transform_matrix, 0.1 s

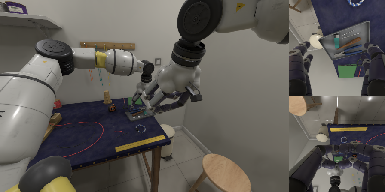R 567 204 265, 29 32 -90, -78 63 -3, 0, tips 0 0 234, 29 18 173, -29 18 173, -29 -18 173. L 826 485 94, 16 13 -98, -64 77 0, 202, tips 29 119 234, 29 -116 235, -29 -116 235, -29 116 235. Camera 171 52 487, 77 52 -36, 56 -83 0
right matrix: -0.556 -0.778 0.294 0.567 -0.712 0.628 0.316 0.204 -0.430 -0.034 -0.902 0.265; gripper: 0.000; thumb: 0.000 0.000 0.234; index: 0.029 0.018 0.173; middle: -0.029 0.018 0.173; ring: -0.029 -0.018 0.173
left matrix: -0.749 -0.642 0.164 0.826 -0.629 0.766 0.132 0.485 -0.210 -0.004 -0.978 0.094; gripper: 0.202; thumb: 0.029 0.119 0.234; index: 0.029 -0.116 0.235; middle: -0.029 -0.116 0.235; ring: -0.029 0.116 0.235

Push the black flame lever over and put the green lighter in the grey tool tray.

right index: 0.029 0.019 0.174
left matrix: -0.799 -0.579 0.162 0.825 -0.566 0.815 0.122 0.484 -0.202 0.005 -0.979 0.094; gripper: 0.184; thumb: 0.029 0.105 0.235; index: 0.029 -0.104 0.235; middle: -0.029 -0.104 0.235; ring: -0.029 0.105 0.235
